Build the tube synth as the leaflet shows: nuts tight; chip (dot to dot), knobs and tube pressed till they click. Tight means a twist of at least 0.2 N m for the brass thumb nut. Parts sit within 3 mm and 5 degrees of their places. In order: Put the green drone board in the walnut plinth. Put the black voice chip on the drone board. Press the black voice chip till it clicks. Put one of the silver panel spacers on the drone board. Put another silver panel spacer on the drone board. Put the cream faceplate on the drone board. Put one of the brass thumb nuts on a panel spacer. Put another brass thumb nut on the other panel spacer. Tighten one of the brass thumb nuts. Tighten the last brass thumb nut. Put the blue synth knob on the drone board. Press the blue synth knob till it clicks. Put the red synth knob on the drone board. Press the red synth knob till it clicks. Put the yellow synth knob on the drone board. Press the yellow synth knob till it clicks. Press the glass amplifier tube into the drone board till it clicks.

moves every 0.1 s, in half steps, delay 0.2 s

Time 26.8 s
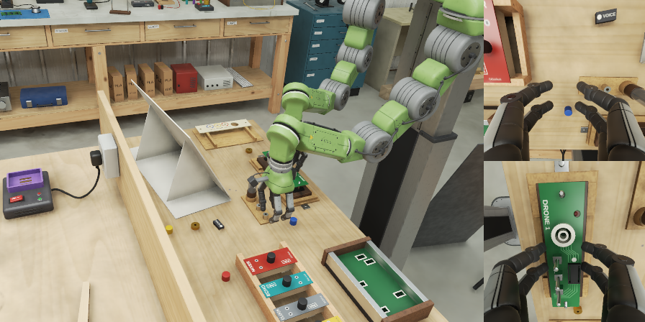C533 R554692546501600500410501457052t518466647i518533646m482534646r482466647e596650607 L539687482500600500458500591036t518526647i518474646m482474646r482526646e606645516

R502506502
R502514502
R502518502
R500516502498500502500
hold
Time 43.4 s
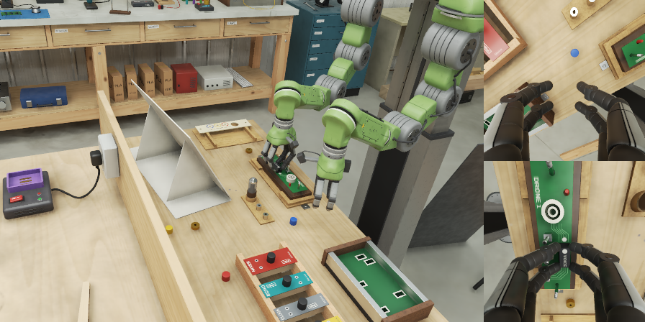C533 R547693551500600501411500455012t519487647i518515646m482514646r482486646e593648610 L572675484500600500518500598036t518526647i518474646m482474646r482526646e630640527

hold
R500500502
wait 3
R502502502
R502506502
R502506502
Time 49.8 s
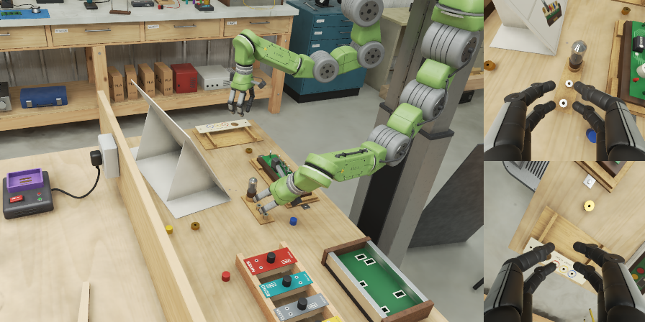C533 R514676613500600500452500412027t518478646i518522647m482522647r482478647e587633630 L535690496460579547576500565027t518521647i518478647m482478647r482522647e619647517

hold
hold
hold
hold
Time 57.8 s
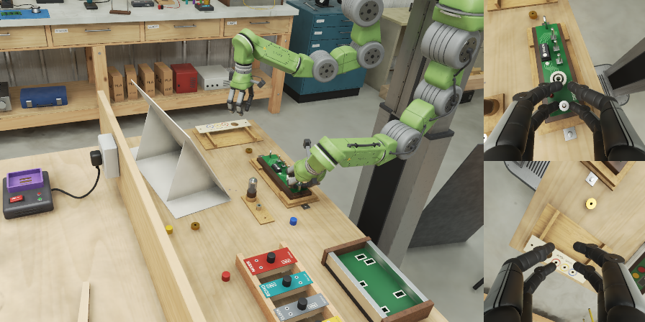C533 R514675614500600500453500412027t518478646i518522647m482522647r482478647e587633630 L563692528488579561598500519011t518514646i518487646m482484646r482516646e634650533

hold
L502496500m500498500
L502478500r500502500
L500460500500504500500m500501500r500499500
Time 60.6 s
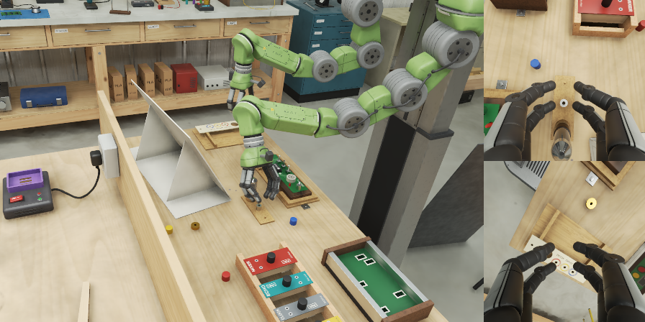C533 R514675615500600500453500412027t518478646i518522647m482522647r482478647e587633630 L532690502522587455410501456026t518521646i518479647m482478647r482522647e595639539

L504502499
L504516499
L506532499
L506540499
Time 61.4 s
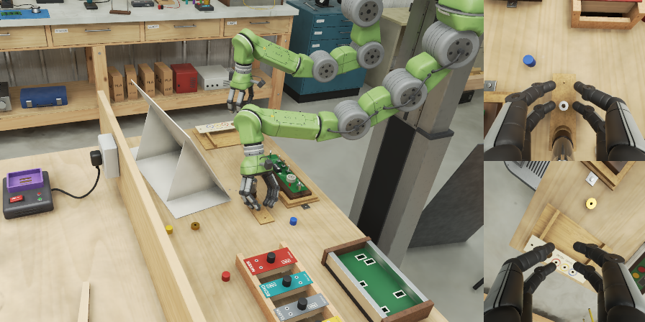C533 R514675614500600500453500412027t518478646i518522647m482522647r482478647e587633630 L533698502522586454410500457026t518521646i518479647m482478647r482522647e596640539

hold
Lt500498500i500504499m500502500r500497500
Lt500496500i500506499m500505500r500495500
Lt500496500
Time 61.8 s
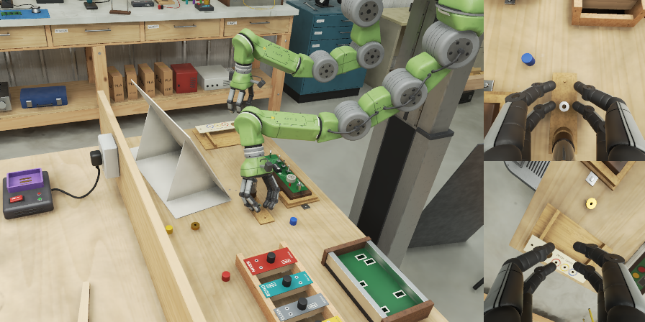C533 R514675615500600500453500412027t518478646i518522647m482522647r482478647e587633630 L533699502521586454410500457026t518521646i518479647m482478646r482522647e596641539

Lt500496500i500505500m500505500r500494500
Lt500496500i500504500m500505500r500494500
Lt500496500i500504500m500505500r500494500
Lt500496500i500505500m500505500r500494499
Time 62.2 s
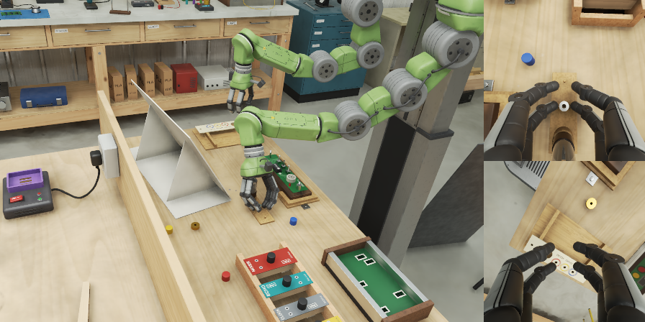C533 R514675615500600500453500412027t518478646i518522647m482522647r482478647e587633630 L533699502521586454410500457016t518517646i518485646m482483646r482518647e597641539

Lt500496500i500504500m500500499r500499499
Lt500496500i500504500m500500499r500499499
Lt500496500i500505500
Lt500496500r500499500
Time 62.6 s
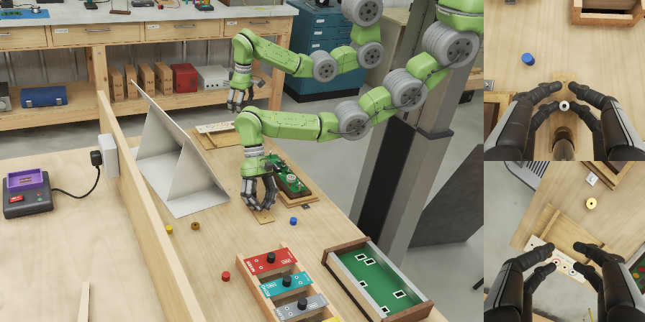C533 R514675615500600500453500412027t518478646i518522647m482522647r482478647e587633630 L533699502521586454409500457007t518512646i518489646m482486647r482515647e597641539

Lt500496500i500504500m500499500
Lt500496500i500503500
Lt500499499i500504498m500503499r500496499
R500498502 Lt500496497i500508496m500509497r500491497
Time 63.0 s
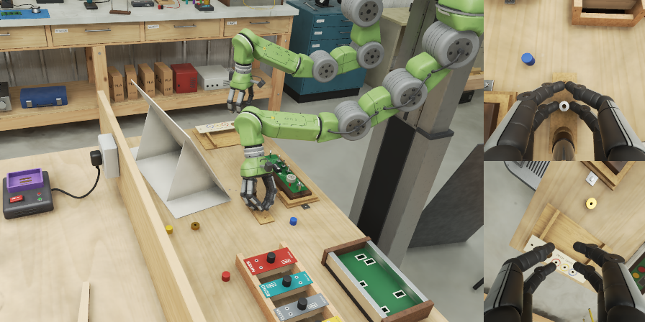C533 R514675615500600500453500412027t518478646i518522647m482522647r482478647e587633630 L533699502521586454409500457000t518508646i518493647m482485646r482515647e597641539

R491498516 L502492500t500498498i500505497m500505498r500495498
R480498534 L502482500m500504499
R466498555 L502472502m500504499
R454498572 L503464506
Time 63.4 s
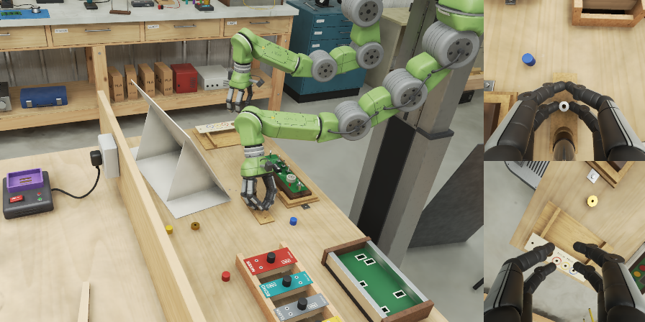C533 R512675617500600500453500412027t518478646i518522647m482522647r482478647e586633630 L533698502521586454409500457000t518507646i518495646m482485646r482514646e597641539

R450498579 L506442521502498500500
R451498574 L511420537502494500500
R460498560 L516412552500492500500
R474498544 L518416564500492498500
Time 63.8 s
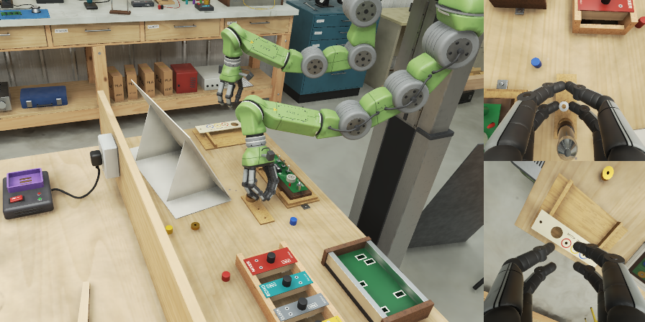C533 R502676631501600499453500412027t518478646i518522647m482522647r482478647e578631634 L534688505521587455410500457000t518507646i518495646m482485646r482514646e597640540

R488496523 L523438579500490498500
L528464592500488498500
R504498499 L532484606500486498500
L531494612502484498500t500498500
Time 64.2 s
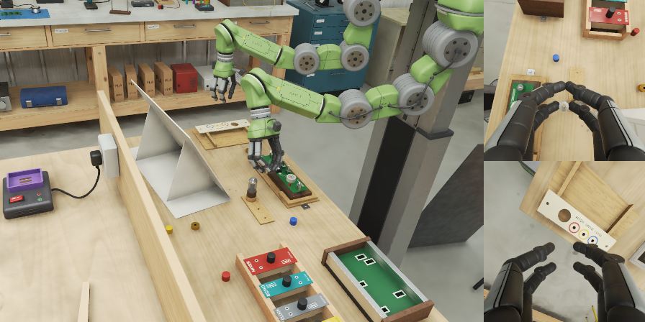C533 R497676639501600499453500412027t518478646i518522647m482522647r482478647e572629637 L536675517523587456412499453000t518507646i518495646m482485646r482514646e598634545

L532500616502484498500
L532504614502484498500t500498499
L530518606502486500500
Re498502500 L528530594502486500500e495472538
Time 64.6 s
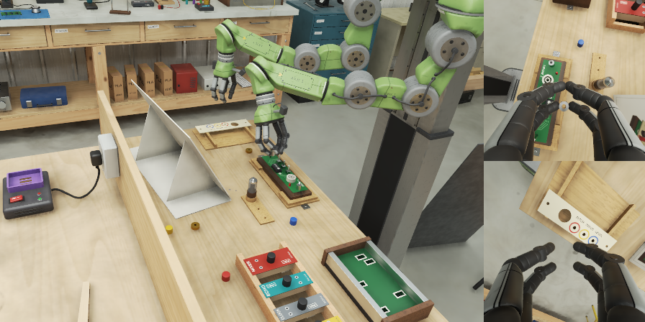C533 R497676639500600500453500412027t518478646i518522647m482522647r482478647e572630637 L543673543528586458418499443000t518508646i518495646m482485646r482514646e602622554

L522536573502490500500e491488530
Re500494500 L516528550502492500500e494508522
L511520526e496516511
Li500503499e497506505
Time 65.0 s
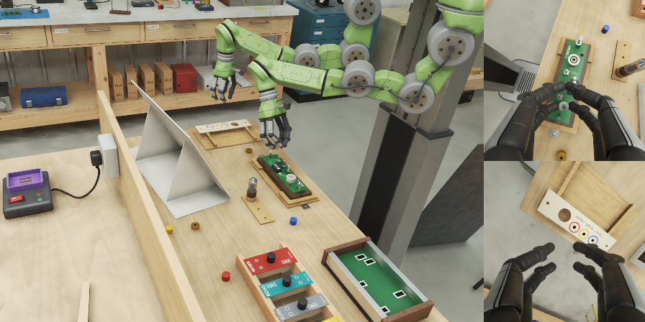C533 R497675639500600500453500412027t518478646i518522647m482522647r482478647e572630637 L547678559531586460422499437000t518508646i518495646m482485646r482514646e602616561

hold
hold
hold
hold
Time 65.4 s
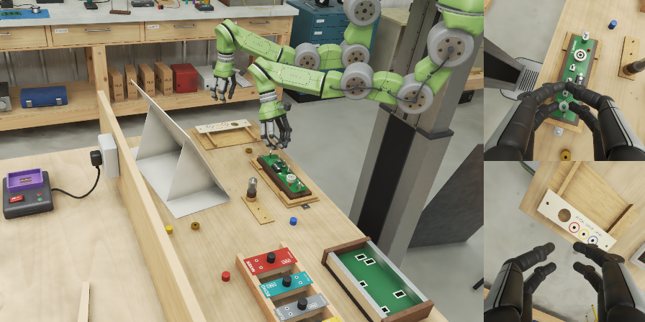C533 R497676639500600500453500412027t518478646i518522647m482522647r482478647e573629637 L549680563532587462424500436000t518508646i518494646m482485646r482514646e602618563

R504498499 Li500504498
R504498497 L504498497
hold
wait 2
L490504512
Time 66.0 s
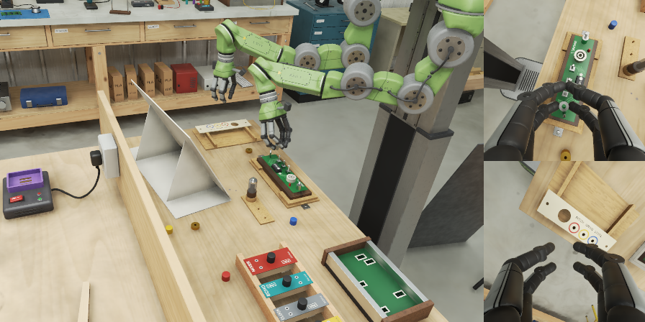C533 R497676639500600500453500412027t518478646i518522647m482522647r482478647e573629637 L549680563532587462424500436000t518508646i518495646m482485646r482514646e602618562

R504498499 L478512524
L480516524
R502498500 L490518512
L499518504
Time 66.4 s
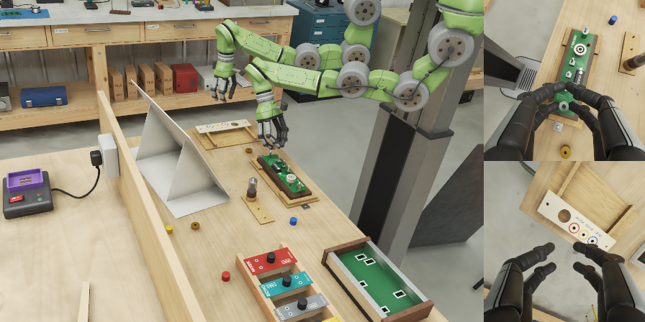C533 R497675639500600500453500412027t518478646i518522647m482522647r482478647e573629637 L546682565533586462424500436000t518508646i518495646m482485646r482514646e598618564

L504518499
L504518499
L504518497
L502510500
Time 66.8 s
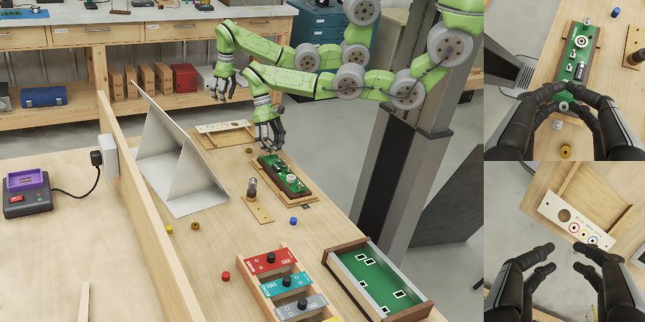C533 R497675639500600500453500412027t518478646i518522647m482522647r482478647e573629637 L545686567533586462424500436000t518508646i518495646m482485646r482514646e597620565

hold
hold
hold
L504504499
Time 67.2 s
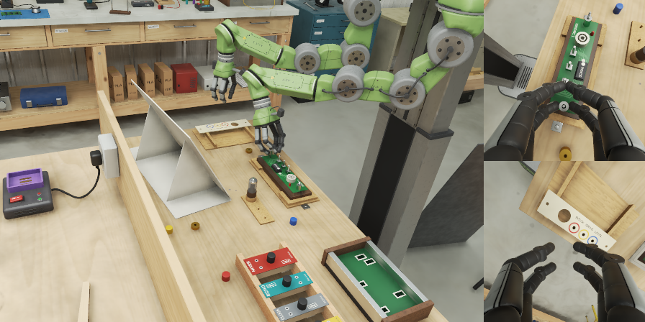C533 R497676639500600500453500412027t518478646i518522647m482522647r482478647e573629637 L544688567533587462424500436000t518508646i518495646m482485646r482514646e596622565

L504512499i500503499
L502518500t500498499
L502516500
L504510497
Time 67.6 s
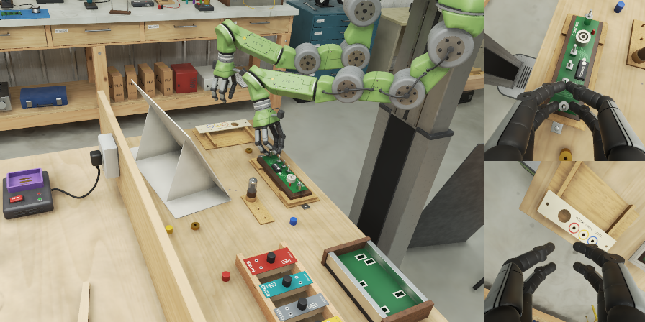C533 R497675639500600500453500412027t518478646i518522647m482522647r482478647e573629637 L545690567532587462424500435000t518508646i518495646m482485646r482514646e596623565

hold
hold
Li500504499
hold
hold
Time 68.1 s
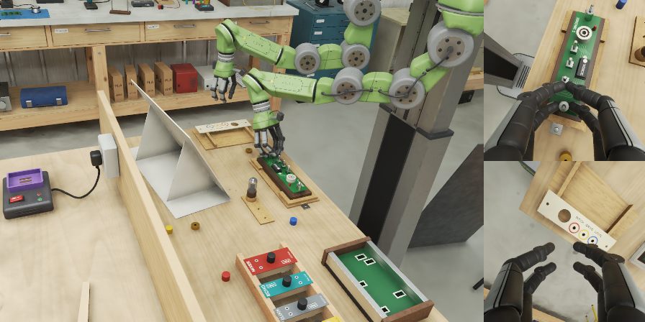C533 R497675639500600500453500412027t518478646i518522647m482522647r482478647e573629637 L544692567532587462424500436000t518508646i518495646m482485646r482514646e596624565

Li500504498
Rt500497500i500504500m500503500r500497500 Li500503498
Rt500491500i500509500m500509500r500491500 Lt500502500i500498499m500501499r500499499
Rt500486500i500514500m500514500r500486500 Lt500508500i500490500m500497500r500503500
Rt500485500i500515500m500515500r500484500 Lt500511501i500486501m500495501r500506501
Rr500489500 Lt500510501i500487501m500495501r500506501
Lm500494501r500506501
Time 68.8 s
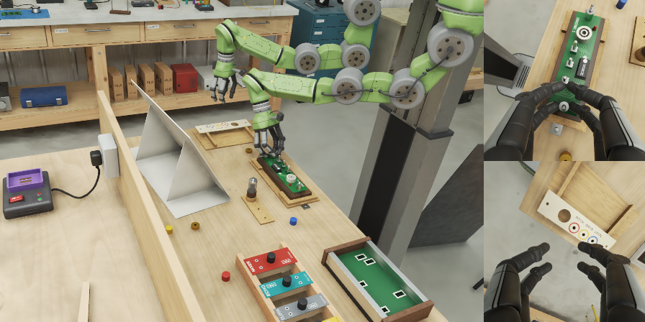C533 R497675639500600500453500412047t518468647i518531647m482532647r482469647e573629637 L545692567532587462424500436006t518512646i518490646m482485646r482515646e596624565

Lr500505501
Lm500495501r500505501
R504500497500496500500i500501500 L504494499m500496501
R504508489500480500500 L504476499
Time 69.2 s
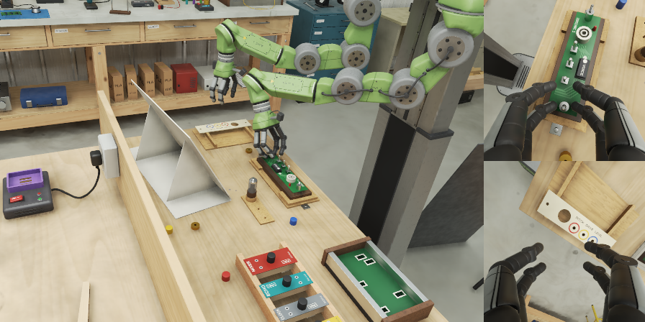C533 R497675639500600500453500412063t518460646i518539647m482539647r482461647e573629637 L545692567532587462424500436024t518520647i518480647m482481646r482519646e596624565

R505520481500460502500 L505454493m500499500r500500501
R507532470500438502500 L511442473503500504500m500502500r500498500
R509538462500422500500 L521444447507500507500
R509540460500414500500 L529456417512500508500
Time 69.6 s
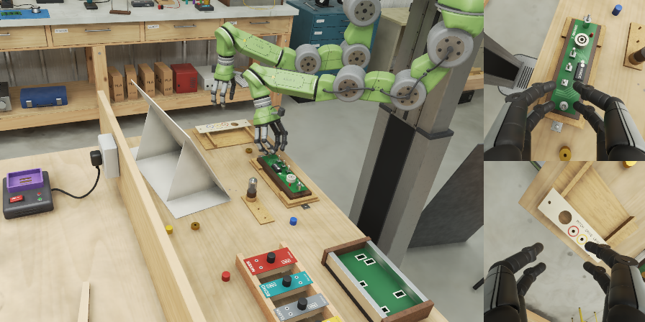C533 R497679636500600500471500404063t518460646i518540647m482539647r482460647e573630636 L545686566532587462423500436024t518520647i518480647m482478647r482522647e597622565

R509538460500418502500 L537468395514500510500
R506532468500434502500 L541482384514500512500
R506522478500454502500 L541490382514500512500
R504510491500476502500 L541496382514500512500
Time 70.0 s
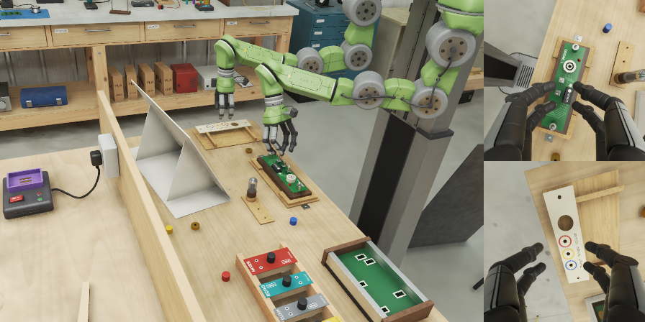C533 R499687628501600500529500404063t518460646i518540647m482539647r482460647e575632633 L551678549525592470423500436024t518520647i518480647m482480647r482521647e609622555

L541496382514500512500
R502498500 L543496380515500514500
L543496380515500514500
L543498380515500514500
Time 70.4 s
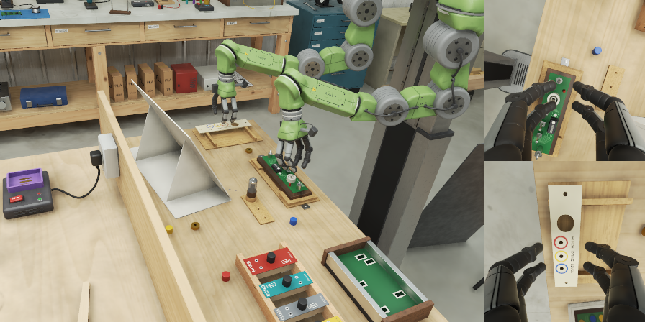C533 R499690626500600500544500410063t518460646i518540647m482539647r482460647e576633632 L558677525516597482423500436024t518520647i518480647m482480647r482521647e623629544

L541496384514500512500
L542494386512500512500
L537494395512500512500
L529492417510500510500
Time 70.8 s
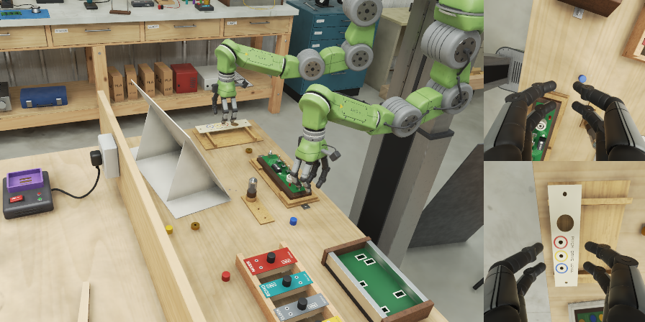C533 R499689626500600500544500410063t518460647i518540647m482539647r482460647e576633632 L565676503508599492423501436024t518520647i518480647m482480647r482521647e630633536

L522492443505500507500
L513494471
hold
hold
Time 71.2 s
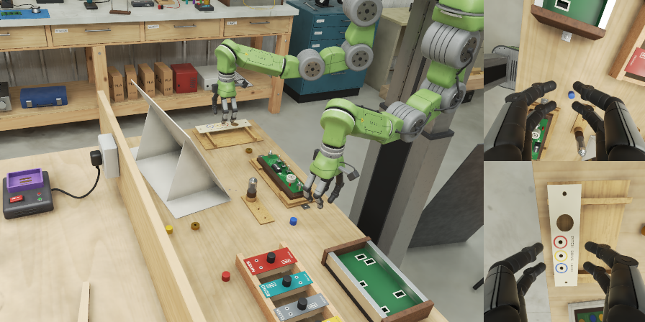C533 R499689626500600500544500410063t518460647i518540647m482539647r482460647e576633632 L571675485500600500423500436024t518520647i518480647m482480647r482521647e631633529

hold
hold
hold
L500500502
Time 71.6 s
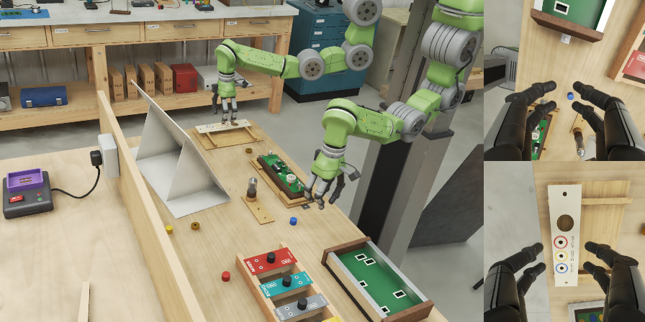C533 R499689626500600500544500410063t518460646i518540647m482539647r482460647e576633632 L571675484500600500423500436024t518520647i518480647m482480647r482521647e631633529

hold
hold
R504502501 L502500502
R511518502498500500500
R519536503
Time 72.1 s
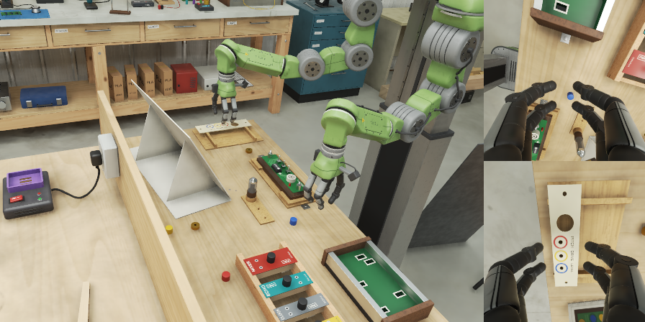C533 R499689626500600500544500410063t518460646i518540647m482539647r482460647e576633632 L571675485500600500423500436024t518520647i518480647m482480647r482521647e631633529

R515546503
R509546502500502500500
R502528502
R502510500
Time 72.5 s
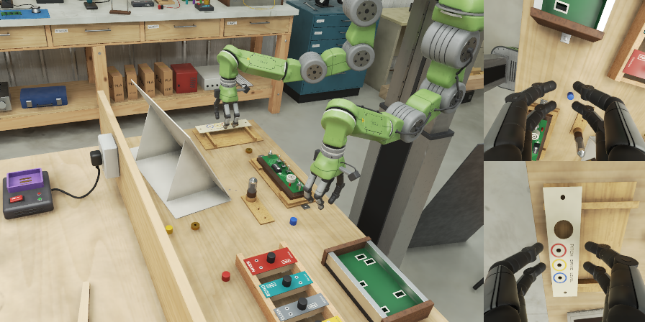C533 R501696627500600500544500410063t518460646i518540647m482539647r482460647e578636633 L571675485500600500423500436024t518520647i518480647m482480647r482521647e631634529

hold
hold
Rt500503500i500497500m500497500r500503500
Rt500505500i500495500m500495500r500505500
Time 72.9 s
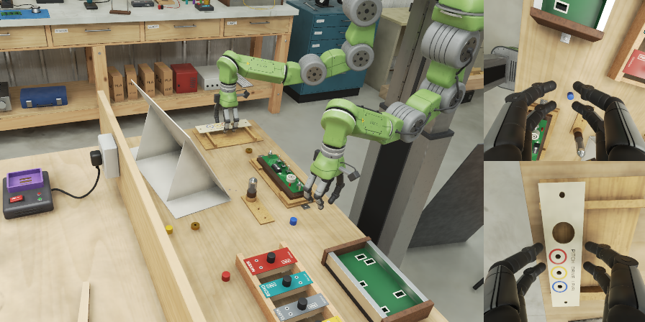C533 R501700627500600500543500410063t518460646i518540647m482539647r482460647e578638633 L571675485500600500423500436024t518520647i518480647m482480647r482521647e631634529

Rt500505500
Rt500505500i500495500m500495500r500505500
Rt500505500i500495500m500495500r500505500
Rt500503499i500495499m500495499r500505499
Rt500506499i500490498m500490498r500510498
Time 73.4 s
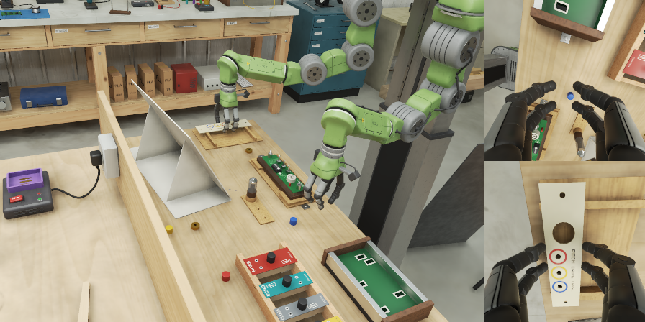C533 R501700627500600500543500410053t518466647i518535647m482535647r482466647e579638633 L571675485500600500423500436024t518520647i518480647m482480647r482521647e631634529

Rt500506499i500489498m500489498r500510498
R502496500i500490498
R502480500m500490498
R502462500t500507499
R506450491500504500500i500491499
R514448477500512500500
R526444452500526500500
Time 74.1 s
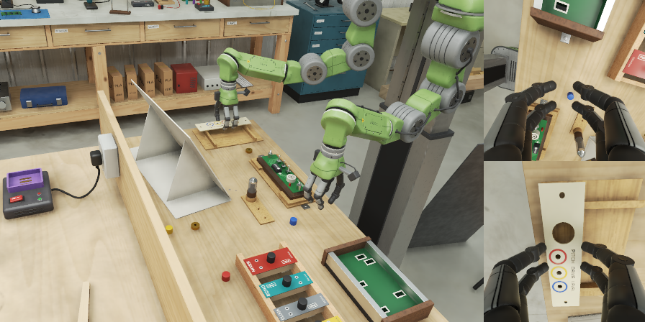C533 R501696626500600500543500410052t518466647i518534646m482534647r482466647e579637633 L571675485500600500423500436024t518520647i518480647m482480647r482521647e631634529

R537444428500538498500
R547460406500548498500
R553480394500556498500
R559494389500560498500
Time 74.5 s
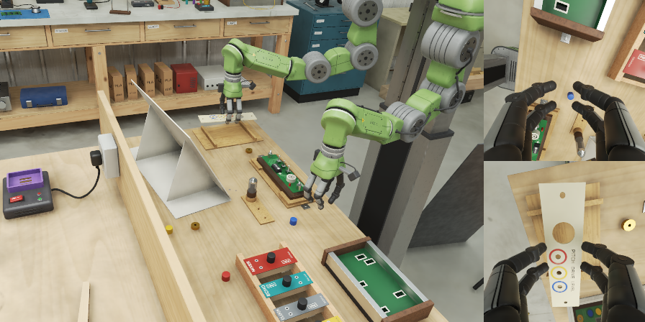C533 R505686620499600500531500405052t518466647i518534647m482534647r482466647e582634630 L571675485500600500423500436024t518520647i518480647m482480647r482521647e631634529

R558498387500560498500
R558498387498560498500e513510469
R556498388498560498500e510506468
R557500390498560498500
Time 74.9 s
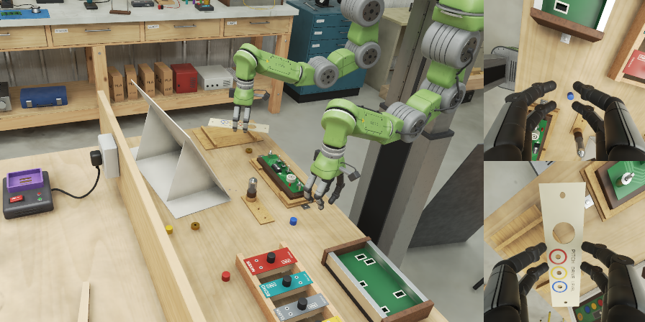C533 R517683595500600501486501401052t518466647i518534647m482534647r482466647e586637624 L571675485500600500423500436024t518520647i518480647m482480647r482521647e631634529

R558500387498560498500
R558498387498560500500
R557498390498558500500
R555500392498558500500
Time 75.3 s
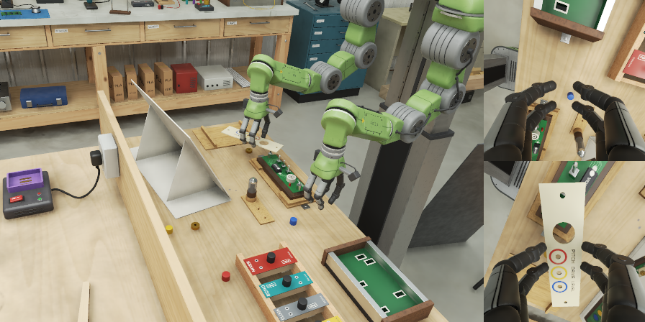C533 R529683571500600500445500416052t518466647i518534647m482534647r482466647e588639617 L571675485500600500423500436024t518520647i518480647m482480647r482521647e631634529

R552504399498554498500
R544506419498544498500
R530506443498532498500
R517504470498516500500
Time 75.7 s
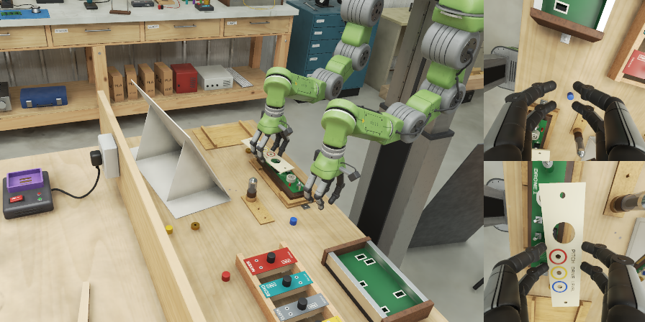C533 R540683549500600501416500445052t518466647i518534647m482534647r482466647e588641606 L571675484500600500423500436024t518520647i518480647m482480647r482521647e631634529

hold
R501498504498500500500
hold
R500498502
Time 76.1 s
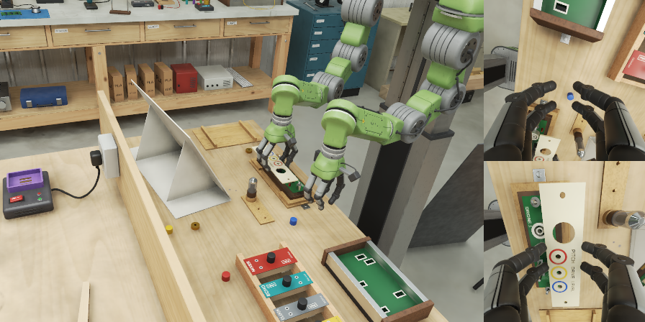C533 R544685540500600500409500458052t518466647i518534647m482534647r482466647e588642601 L571675484500600500423500436024t518520647i518480647m482480647r482521647e631634529

hold
R514500508
R537506522
R550512529498498500500
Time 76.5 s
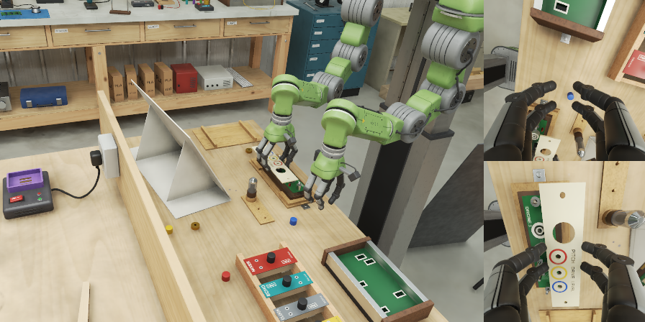C533 R544684541500600500409500458052t518466647i518534647m482534647r482466647e588642601 L571675484500600500423500436024t518520647i518480647m482480647r482521647e631634529

R548520526
R532522518
R514524510
R502518502
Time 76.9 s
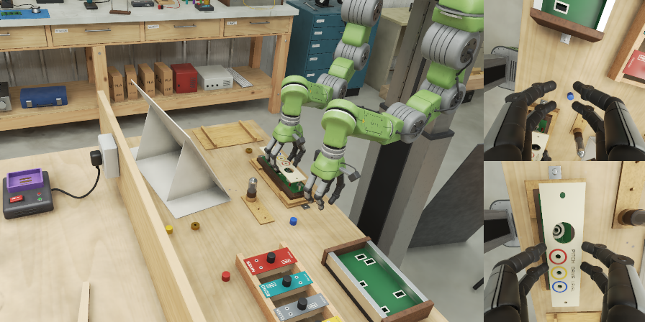C533 R552687545499600499410499457052t518466647i518534647m482534647r482466647e594646607 L571675484500600500423500436024t518520647i518480647m482480647r482521647e631634529

R500510500
hold
R503498504500500502500
hold
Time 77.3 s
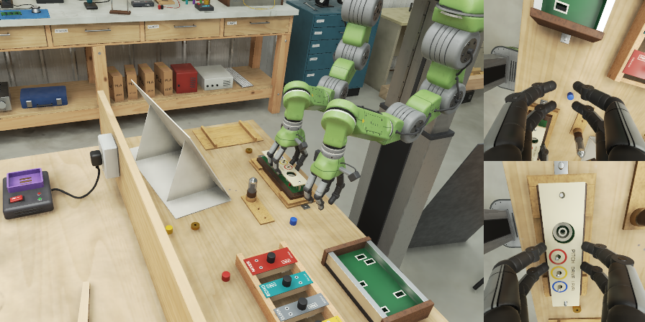C533 R554691546500600499410500457052t518466647i518534647m482534647r482466647e595648609 L571675484500600500423500436024t518520647i518480647m482480647r482521647e631634529

hold
R500500502
R500502502
R500504502
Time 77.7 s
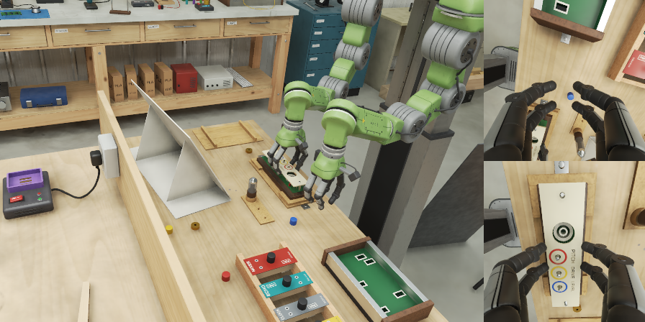C533 R554691546499600499410499457052t518466647i518534647m482534647r482466647e595648609 L571675484500600500423500436024t518520647i518480647m482480647r482521647e631634529

R502504502
hold
hold
hold
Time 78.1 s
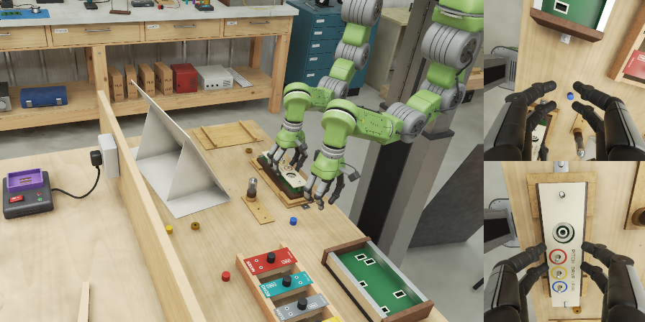C533 R554692546499600499410499457052t518466647i518534647m482534647r482466647e595648609 L571675484500600500423500436024t518520647i518480647m482480647r482521647e631634529

hold
hold
R499498504
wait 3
Rt500503499i500495499m500495499r500505499
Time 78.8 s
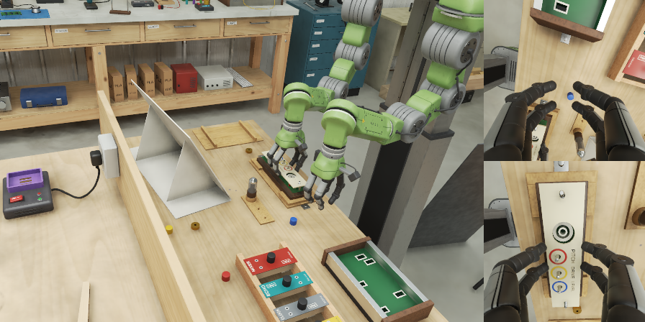C533 R554692546499600499410499457053t518465647i518534647m482534647r482465647e595648609 L571675484500600500423500436024t518520647i518480647m482480647r482521647e631634529

Rt500499500i500499500m500499500r500501500
Ri500501500m500501500r500499500
Rt500499500i500502500m500502500r500498500
Rt500498500i500502500m500502500r500498500
Rt500497500i500503500m500503500r500497500
Rt500497500i500503500m500503500r500497500
R500500502i500503500
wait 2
R503484504
R503458504
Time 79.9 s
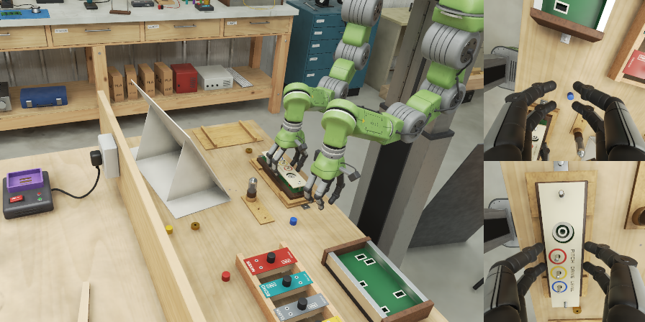C533 R553692546499600499410499457061t518461647i518539647m482538647r482461647e595648609 L571675484500600500423500436024t518520647i518480647m482480647r482521647e631634529

R500440502
R500436502
R500450502
R502474502
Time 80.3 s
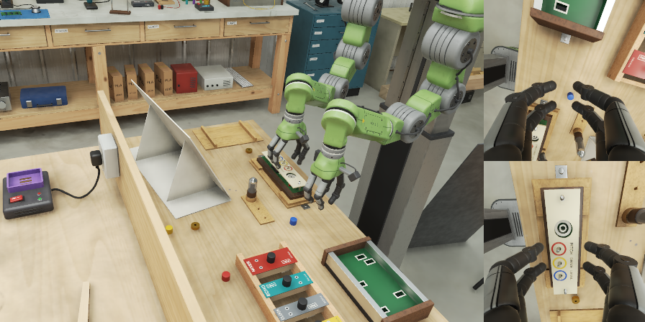C533 R553683546499600499410499457062t518461647i518539647m482538647r482461647e595645608 L571675484500600500423500436024t518520647i518480647m482480647r482521647e631634529

hold
hold
hold
R484506523491500496500t500506500i500494500m500494500r500506500e498504523
R467512549482500489500t500511500i500489500m500489500r500511500e496516545
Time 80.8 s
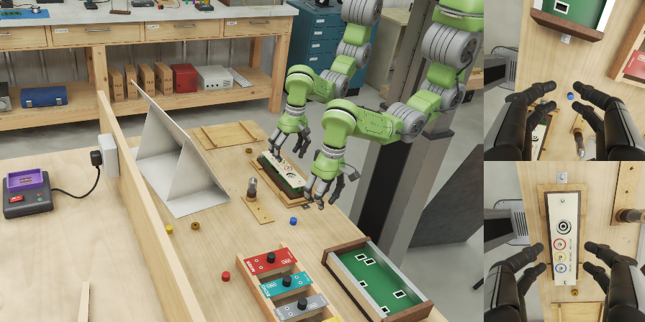C533 R554679546499600499410499457062t518461647i518539647m482538647r482461647e594642607 L571675484500600500423500436024t518520647i518480647m482480647r482521647e631634529

R445516577470500483500t500512500i500488500m500488500r500512500
R431514597462500481500t500503499i500496499m500496499r500504499
R423510608456500480500t500507499i500489498m500489498r500511498
R423512608456500480500t500501500i500499500m500499500r500501500
